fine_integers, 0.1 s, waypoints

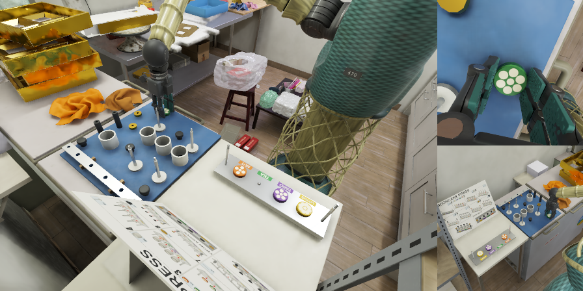R 674 -526 30, -1 0 -100, -100 -10 1, 40. Camera 1092 81 567, -56 -42 -72, -65 76 7
67422,-52638,3006,23220,-21047,-121,4019

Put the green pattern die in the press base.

67505,-52140,5130,23210,-21064,28,3068
